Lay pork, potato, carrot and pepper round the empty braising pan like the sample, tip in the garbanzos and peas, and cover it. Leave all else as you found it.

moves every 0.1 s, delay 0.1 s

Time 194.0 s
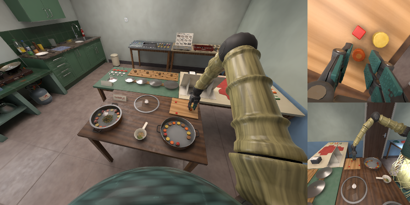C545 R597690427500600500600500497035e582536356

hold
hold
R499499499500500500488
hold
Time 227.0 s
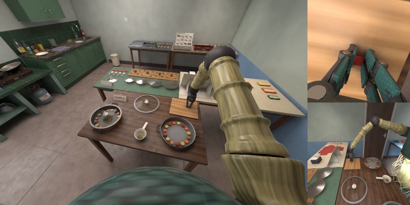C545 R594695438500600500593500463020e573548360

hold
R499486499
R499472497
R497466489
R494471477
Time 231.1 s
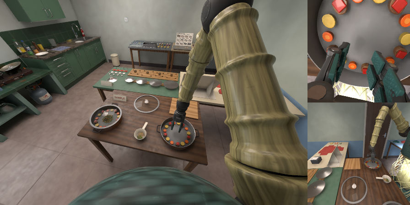C545 R544679363491597477592499461046e551507343

R452499518488500506500e482518509
R452499518488499506500
R451498518489499506500
R452498518489500505500
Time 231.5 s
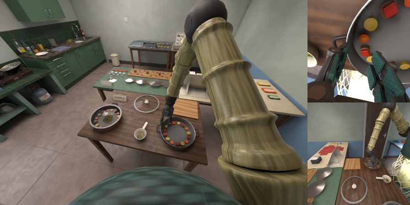C545 R522678370484590459593499462046e541515347

R452500517489500505500
R452502518490500505500
R453505518493500504500
R455508517495500503500
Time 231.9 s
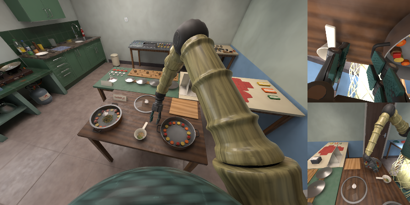C545 R501678378479581446593499463046e534526351

R463508513
R475507509500500501500
R488504505
hold
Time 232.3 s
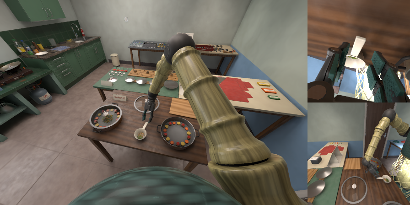C545 R487681383478579443593500464046e527536354

R500500500
hold
R500502499
R498509495500502500500
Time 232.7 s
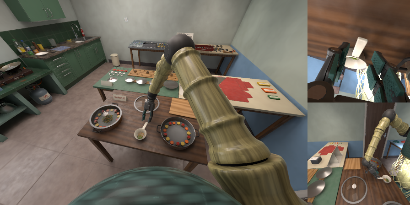C545 R486681383477579443593500463046e527537354

R496516491500503500500
R495521487500502500500
R494523485500502500500
R494519487
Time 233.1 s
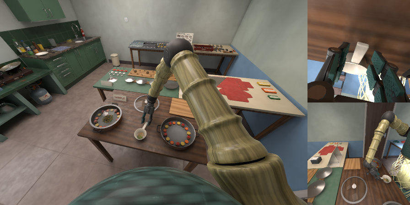C545 R485689379476579443592500460046e526540355

R496514490
R498507495
R499502498
hold
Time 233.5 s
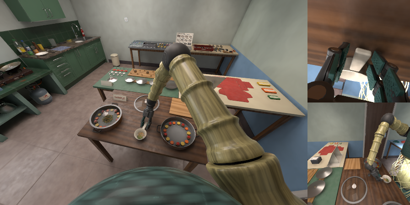C545 R483694375475579444591500460046e525544356

R500500500500500500471
R500500500
hold
hold
hold
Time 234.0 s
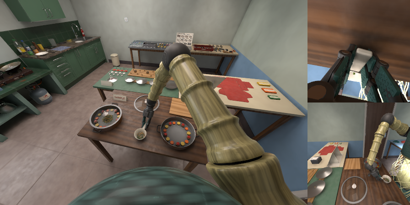C545 R483694375475579444591500460021e525544356

hold
R500499500500500500493
R500499500500500500504
hold
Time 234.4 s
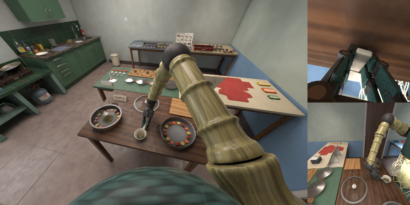C545 R483694375475579444591500460021e525544356

hold
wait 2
R500487500
R500474500
R502464500
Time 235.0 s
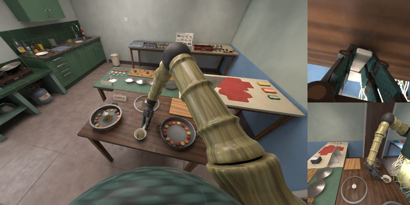C545 R483692375475579444591500459021e526542355

R506461501e503469489
R518466504
R530476506
R541488509499499500500
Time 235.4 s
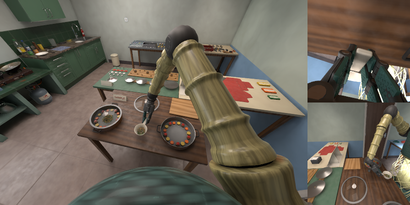C545 R487676376475579444591500460021e528529351

R548496511
R550501511
R549501511500499500500
R549500511
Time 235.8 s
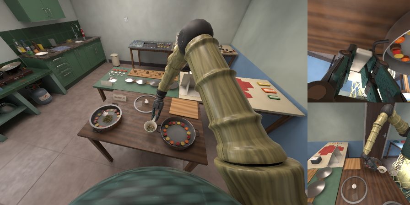C545 R507674381475579444592500460021e540526352

R550500511
R550501511499499500500
R549501510
R549501510500499499500
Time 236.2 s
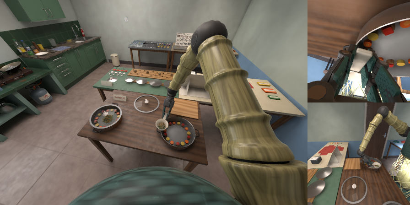C545 R529674386476579443592501461021e553528354

R549500511e521505502
R549500510500499500500e522506502
R546501510
R538501508500499500500
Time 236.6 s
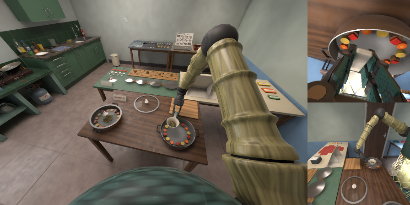C545 R551674391477579443593500462021e564530355

R526500506
R512499502
hold
hold
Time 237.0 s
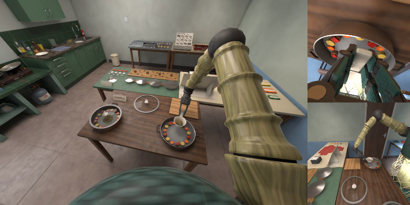C545 R563675393477579443593501463021e570532356

hold
R500500500
hold
hold
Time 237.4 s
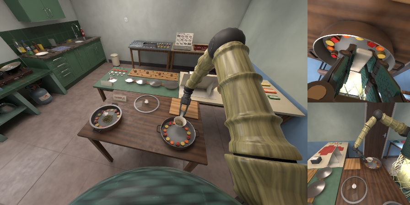C545 R563675393477579443593500463021e570532356

R500497500504500498500
R500496501509500496500
R499494500513500494500
R499493499516500493500
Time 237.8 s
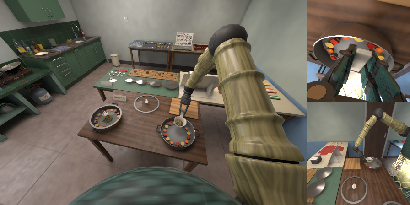C545 R563674394479583448593500463021e569528354

R499492498517500493500
R499492497517500493500
R498493496517499493500
R498493495517499493500
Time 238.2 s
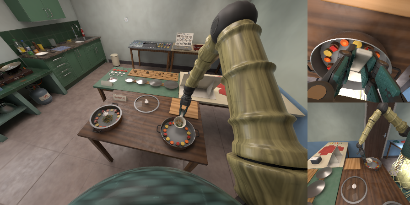C545 R563672393489595471593500463021e563514348

R497493493517500493500
R496493492517500493500
R496493491517500493500
R496494490516500493500
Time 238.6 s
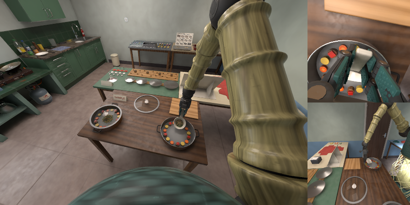C545 R562669391499600498593500463021e554503340

R495495489516500493500
R495495488517500493500
R494495486517500493500
R493496485517500494500
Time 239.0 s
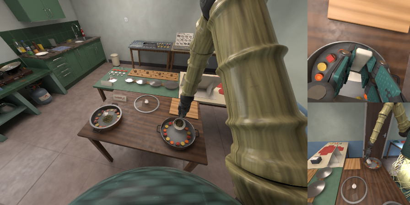C545 R560667386510597524593500463021e544497335

R493497485517500493500
R494497486516500493500
R494497486515500494500
R494497486513500495500e482510502
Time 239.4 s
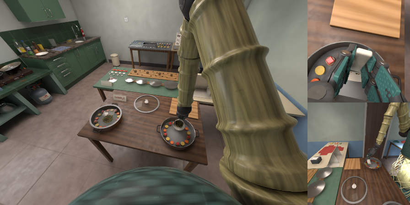C545 R558665379519586548593500463021e529498333

R495496487512499495500e494509505
R496496488511500495500e500509507
R495497488511500496500e503512510
R494498487511500496500e505515512
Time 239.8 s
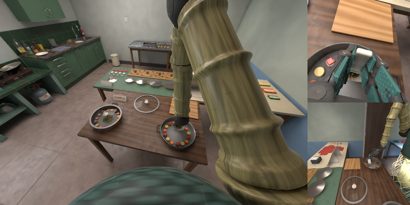C545 R555664374525574563593500463021e525502334

R494498487511500496500e506517513
R495498488511500496500e507520515
R495497488511500495500e508522516
R495497488511500495500e508525517
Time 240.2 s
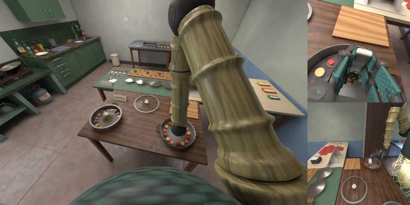C545 R553663368529561574593500463021e527509340

R494498488512500496500e505528518
R494498488512499496500e496531516
R495499488511499495500e495533516
R494499488511500495500e499535516
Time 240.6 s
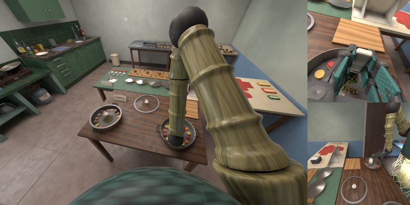C545 R551662362533545583593500463021e528520347

R495500488512500496500e494537515
R496501489512500496500
R495501489511500495500
R494502489511500495500
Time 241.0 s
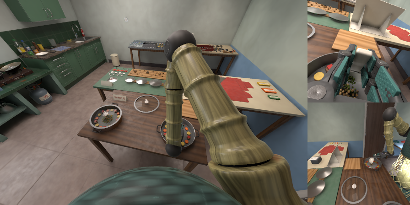C545 R549662357535528589593500463021e525535353

R495502490510500496500
R497502492508500497500
R498501496505500499500
hold
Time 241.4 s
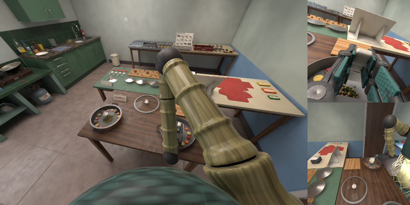C545 R547662352537513592593500463021e518549355

R500500500
hold
R500500500
hold
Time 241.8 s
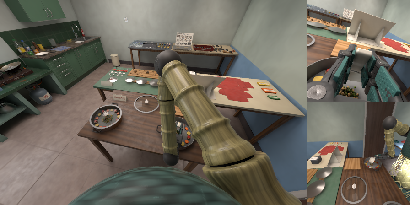C545 R547663352537511592593500463021e518550355

hold
Re495500498
Re485499494
Re478499491
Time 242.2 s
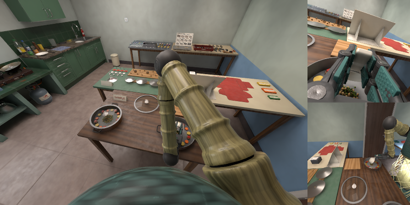C545 R547663352536511592593500463021e517550355

Re478498491
Re477499490
R501499502498500500500e484493491
R503496507494500502500e502476494
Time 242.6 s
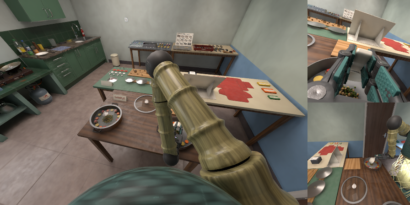C545 R547663352536511593593500464021e507550351

R506493512489501504500e518458494
R508491516486501506500e528443492
R508490518484500507500
R507491518483500507500
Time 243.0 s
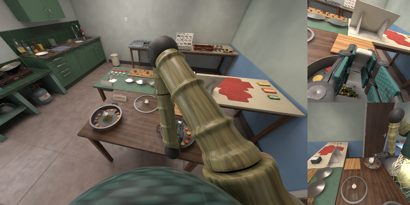C545 R549660357536526590593500463021e512533348

R507491518483500507500
R507490518483500507500
R506491518483500507500
R506491518483500507500
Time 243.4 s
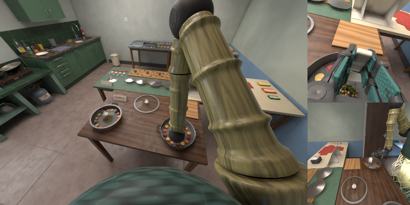C545 R552656366532552579593500463021e530508340

R505492518483499507500
R503494517483500507500
R501496516483500507500
R497497515483500507500
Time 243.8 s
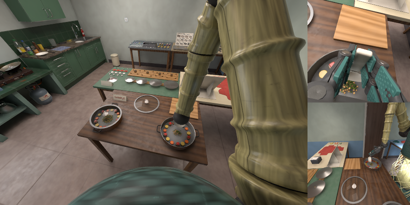C545 R554653374525573563593500463021e545491330

R492498514483500506500
R486500512483500506500
R481502510483501507500
R478505509483500507500
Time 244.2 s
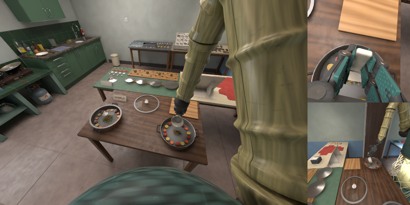C545 R551652380517589542593500463021e539485323

R477506507484500506500
R484504504489500504500
hold
hold
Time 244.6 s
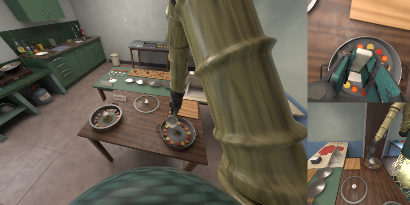C545 R543654383509597521593500463021e519490321

hold
hold
hold
hold
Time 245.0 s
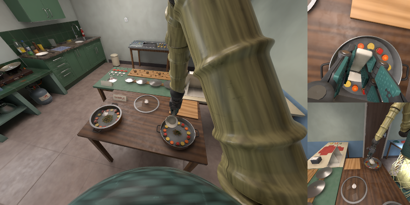C545 R542654383508598521593500463021e519490321

hold
Re509498502
Re514497503
Re514497502
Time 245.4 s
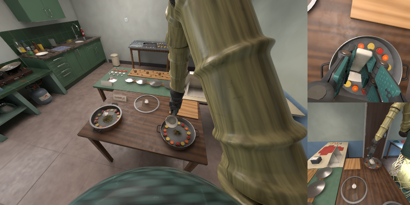C545 R542654383508597521593500463021e520490322

Re512498502
Re511498502
R499499500e511498502
Re510498502
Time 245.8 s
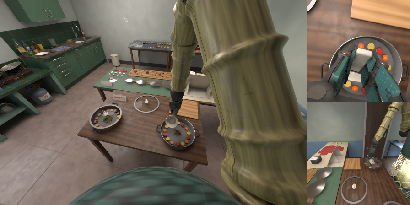C545 R542654383508597521593500463021e526489323

hold
Re510499501
hold
Re510499502
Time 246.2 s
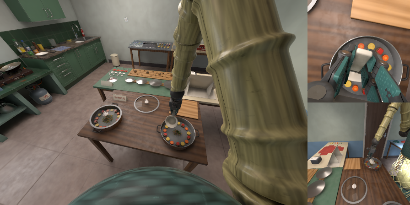C545 R542654383508597521593500463021e530488323

R494501500497501502500
R486504500492501504500
R478506500488502505500
R471508501485502506500
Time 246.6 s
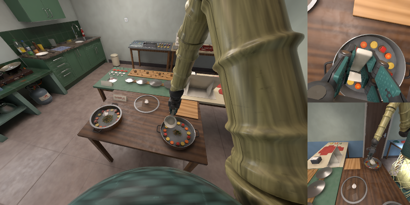C545 R539655383506599515593500462021e535489326

R467510500484502507500
R465511499484502508500
R462512498484501508500
R459513497483500508500
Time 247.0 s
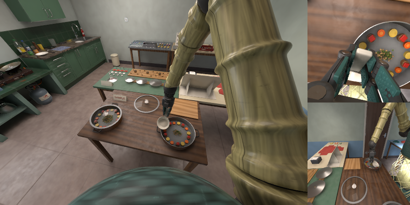C545 R526659383497600492591500459021e542496333

R457515495483500508500
R457516493484500508500
R456517492484501508500
R455517491484501508500
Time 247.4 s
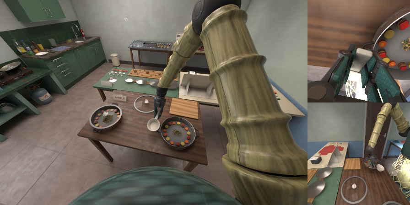C545 R507666381486593467592499460021e545510344

R456517490485500507500
R459517490488500506500
R469521492492500505500
R481528494495500503500
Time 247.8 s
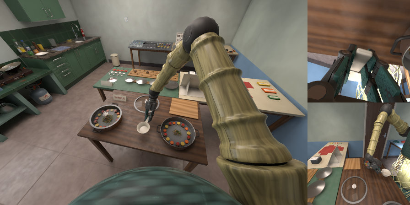C545 R488673377478582447592499460021e542526353

R490534496497501502500
R496538498
R499532500
R500522500
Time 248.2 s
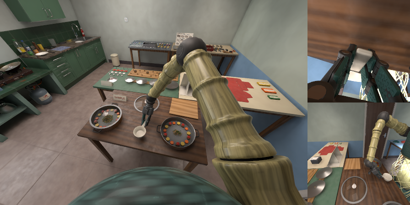C545 R483688375475578443591500459021e540541358

R500511500
R500504499
hold
hold
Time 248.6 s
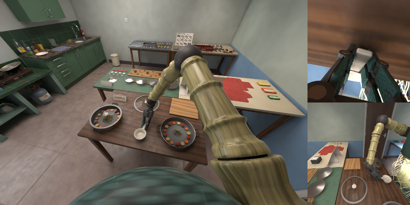C545 R483694375475579444591500459021e539547360

R500499500500500500518
hold
hold
hold
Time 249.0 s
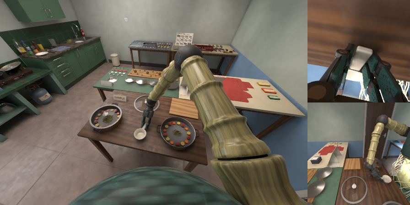C545 R483694375475579444591500459037e539547360

hold
R502491504
R505479511
R507469519501501498500
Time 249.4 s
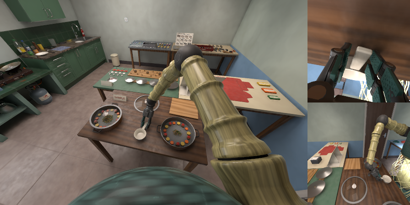C545 R483693376475579444591500459039e539546359

R507465525502503497500
R503470530504506494500
R500481531505510491500
R498490531505513490500
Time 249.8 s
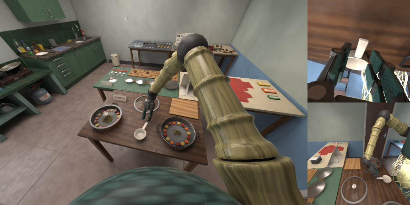C545 R486679387476582448589497454039e539536356

R498493533505515490500
R498495532505516491500
R498497531505516492500
R498499530505516492500
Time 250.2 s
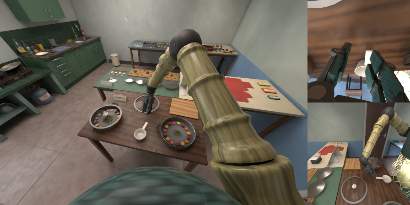C545 R485675401478589459576489435039e531533353

R498501529505516492500
R499502529505516493500
R498502529505517493500
R499502529505517493500e485509499
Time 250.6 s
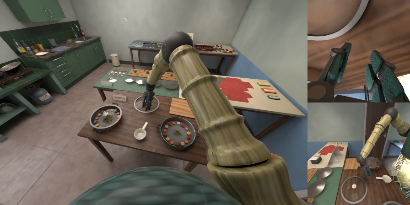C545 R484675414480593470556486418039e523535352

R498502529505517493500e494510502
R498502529505517493500e497511503
R498502529505517494500e498511503
R498502528505517494500e495513503
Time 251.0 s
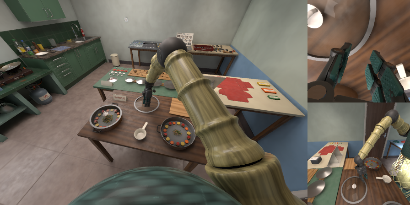C545 R483676427484597481531487406039e520539353

R498502528504517493500e496515503
R498502528504516493500e493518503
R499502529505516494500e494518503
R498503528505517494500e493520503
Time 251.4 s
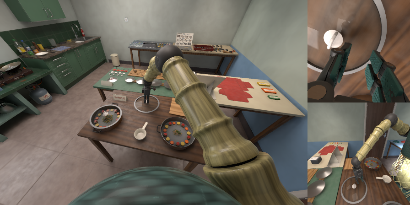C545 R483676440490599490505491401039e517546354

R499502529505517493500e493524504
R499502524504514494500e495522503
R499502517503510496500
R499500510502506498500
